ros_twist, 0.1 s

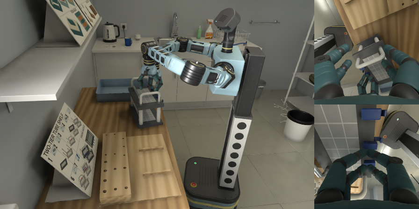R 474 55 210, -8 14 -99, -87 -49 0, 0, tips 19 -6 130, 19 8 130, -19 7 130, -19 -7 130. L 468 262 320, 0 0 -100, 100 0 0, 66, tips 18 41 131, 19 -41 131, -19 -41 131, -19 41 131. Base. Camera 207 1390 859, 16 -86 -49, -98 -20 2

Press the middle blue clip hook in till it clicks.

right_twist: {linear: {x: 0.010, y: -0.023, z: 0.115}, angular: {x: 0.00, y: 0.00, z: 0.00}}
right_gripper: {position: 0.000}
right_thumb: {thumb_x: 0.000, thumb_y: 0.000, thumb_z: 0.000}
right_index: {index_x: 0.000, index_y: 0.000, index_z: 0.000}
right_middle: {middle_x: 0.000, middle_y: 0.000, middle_z: 0.000}
right_ring: {ring_x: 0.000, ring_y: 0.000, ring_z: 0.000}
left_twist: {linear: {x: 0.000, y: 0.000, z: 0.000}, angular: {x: 0.00, y: 0.00, z: 0.00}}
left_gripper: {position: 0.066}
left_thumb: {thumb_x: 0.000, thumb_y: 0.000, thumb_z: 0.000}
left_index: {index_x: 0.000, index_y: 0.000, index_z: 0.000}
left_middle: {middle_x: 0.000, middle_y: 0.000, middle_z: 0.000}
left_ring: {ring_x: 0.000, ring_y: 0.000, ring_z: 0.000}
cmd_vel: {linear: {x: 0.000, y: 0.000}, angular: {z: 0.00}}
